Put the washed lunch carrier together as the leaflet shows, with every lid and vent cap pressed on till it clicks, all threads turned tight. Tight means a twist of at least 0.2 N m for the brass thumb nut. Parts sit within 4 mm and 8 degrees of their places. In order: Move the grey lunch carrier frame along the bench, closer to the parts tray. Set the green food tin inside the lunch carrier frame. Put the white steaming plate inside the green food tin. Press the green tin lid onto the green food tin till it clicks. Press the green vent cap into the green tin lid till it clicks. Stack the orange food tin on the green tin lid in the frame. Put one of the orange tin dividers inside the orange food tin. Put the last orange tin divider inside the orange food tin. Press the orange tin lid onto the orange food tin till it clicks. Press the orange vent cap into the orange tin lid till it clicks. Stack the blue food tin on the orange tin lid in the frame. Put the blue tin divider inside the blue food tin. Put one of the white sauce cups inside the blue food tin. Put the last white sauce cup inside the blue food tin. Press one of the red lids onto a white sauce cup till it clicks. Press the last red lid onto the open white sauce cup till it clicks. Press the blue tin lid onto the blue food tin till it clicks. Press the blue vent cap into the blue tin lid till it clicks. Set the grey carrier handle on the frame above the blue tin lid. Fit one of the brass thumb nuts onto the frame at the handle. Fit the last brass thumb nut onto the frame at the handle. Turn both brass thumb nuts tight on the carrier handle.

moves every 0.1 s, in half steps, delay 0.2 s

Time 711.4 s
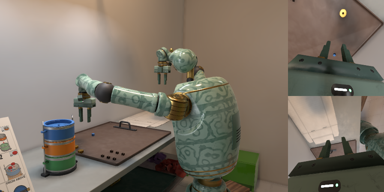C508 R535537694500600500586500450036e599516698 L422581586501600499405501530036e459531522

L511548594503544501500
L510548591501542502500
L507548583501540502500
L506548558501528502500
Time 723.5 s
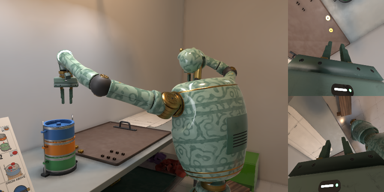C508 R589537693500600500562500422036e649516674 L405550558500600501401500486026e455523512

hold
hold
hold
hold
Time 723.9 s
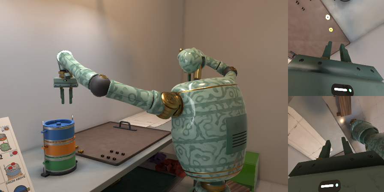C508 R588537693500600500562500422036e649516673 L405550558500600502401500486026e455523512

L507502507500506500510
L516506521500514500500
L529514541500526500500
L541522560500538500500
L551526576500550500500
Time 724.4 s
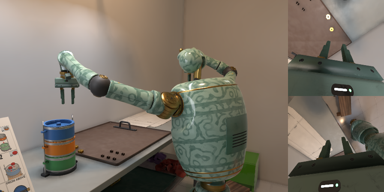C508 R588537693500600500562500422036e649516673 L407551560500600501400500491036e455523512

L559530585500556500500
L560530586501556499500
L560532589501558499500
L560532589500558500500
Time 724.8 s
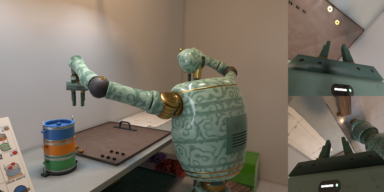C508 R588537693500600500562500422036e649516673 L417557576500600500403500526036e453525517

L560532589500558500500
L560530589501558499500
L560530589501558499500
L560532589501558499500
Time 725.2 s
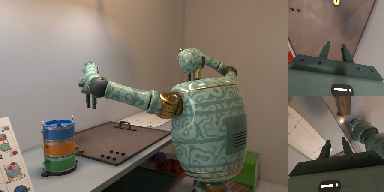C508 R588537693500600500562500422036e649516673 L430564595500600500424500565036e451526528

L559532587501556501500
L559530587501556501500
L560530589501558499500
L560530589501558499500
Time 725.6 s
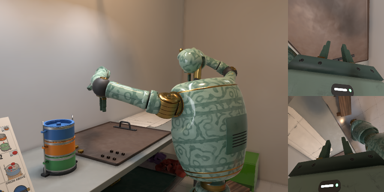C508 R588537693500600500562500422036e649516673 L443571615500600499459501591036e452527544

L558532590501558501500
L557532589501558501500
L560532589501558501500
L560532589501558501500
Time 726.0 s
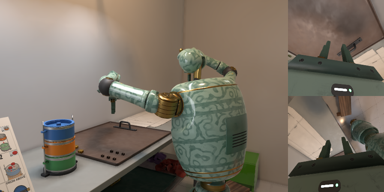C508 R588537693500600500562500422036e649516673 L456578635500600499502501600036e457529562

L555534583501556501500
L537538558503538500500
L520540531503518500500
L505526512
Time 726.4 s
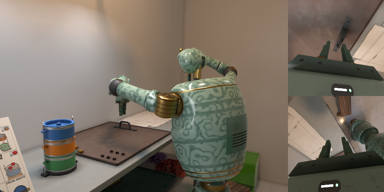C508 R588537693500600500562500422036e649516673 L469586654500600499544501590036e467533581

L500508503500502500500
hold
hold
hold
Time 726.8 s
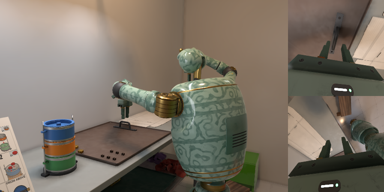C508 R588537693500600500562500422036e649516673 L472592658500600500551500586036e470536585

hold
hold
hold
L499496499
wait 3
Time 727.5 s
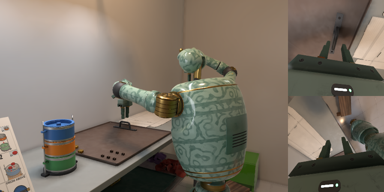C508 R588537693500600500562500422036e649516673 L471592658500600500552500586036e470536585

L500516494
L502532490501498501500
L500538492
L500530497
L501518499
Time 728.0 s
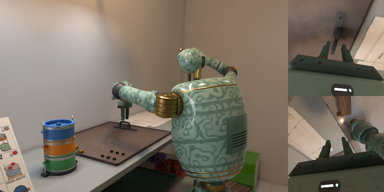C508 R588537693500600500562500422036e649516673 L471595657500600500551500586036e469538584

hold
hold
L499500499500500500464
hold
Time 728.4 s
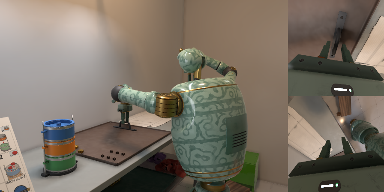C508 R588537693500600500562500422036e649516673 L471600657500600500551500586036e468540584

hold
L501498499
hold
hold
L499474496
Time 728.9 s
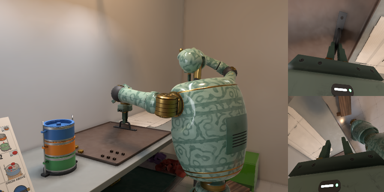C508 R588537693500600500562500422036e649516673 L471600657500600500551500586010e468541584

L496450490500498500500
L490432471500484500500
L482424448500468500500
L477424434500462500500
